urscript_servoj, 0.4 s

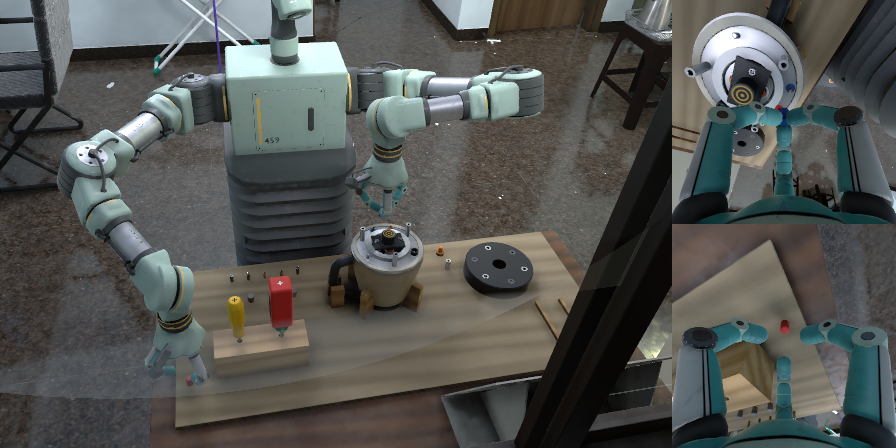R joints 99 34 -121 78 -100 79 -19, 578 -259 59, 0 0 -100, -81 -59 0, 40, tips 0 -28 133, 24 14 133, -24 14 133. L joints 115 45 -98 136 -103 102 -67, 336 179 225, 0 0 -100, -55 -83 0, 7, tips 0 12 132, 10 -6 132, -10 -6 132. Torso joints 303. Base. Camera 1312 -104 1046, -75 14 -65, 16 99 3
servoj([1.7247, 0.5936, -2.1032, 1.3682, -1.7389, 1.3765, -0.3233]) # right
rq_move(184) # right
set_thumb([0.000, -0.028, 0.133]) # right
set_index([0.024, 0.014, 0.133]) # right
set_middle([-0.024, 0.014, 0.133]) # right
servoj([2.0009, 0.7891, -1.7136, 2.3712, -1.7978, 1.7822, -1.1675]) # left
rq_move(242) # left
set_thumb([0.000, 0.012, 0.132]) # left
set_index([0.010, -0.006, 0.132]) # left
set_middle([-0.010, -0.006, 0.132]) # left
set_torso([0.303])
set_base([0.000, 0.000, 0.0000])

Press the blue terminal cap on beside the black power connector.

servoj([1.7255, 0.5945, -2.1032, 1.3705, -1.7394, 1.3761, -0.3218]) # right
rq_move(183) # right
set_index([0.024, 0.014, 0.132]) # right
servoj([1.9379, 0.7367, -1.7136, 2.3953, -1.8426, 1.7359, -1.0684]) # left
rq_move(255) # left
set_thumb([0.000, 0.004, 0.126]) # left
set_index([-0.004, 0.001, 0.122]) # left
set_middle([0.003, 0.002, 0.122]) # left
